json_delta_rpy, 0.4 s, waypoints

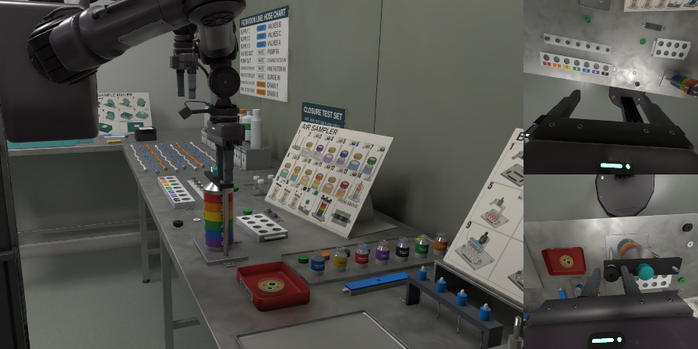R 389 -177 211, 0 0 -100, 4 100 0, 37. L 435 270 366, 0 0 -100, 0 -100 0, 110. Base. Camera 22 -1150 454, 42 88 -23, 90 -43 1

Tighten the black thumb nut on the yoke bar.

{"right": {"position": {"x": 0.6, "y": 0.6, "z": 0.0}, "rotation": {"roll": 0.0, "pitch": 0.1, "yaw": 5.9}}, "left": {"position": {"x": 0.2, "y": 0.6, "z": -0.3}, "rotation": {"roll": 0.0, "pitch": -0.1, "yaw": 0.0}}, "base": {"forward": -0.1, "left": 0.1, "turn_left": 0.0}}
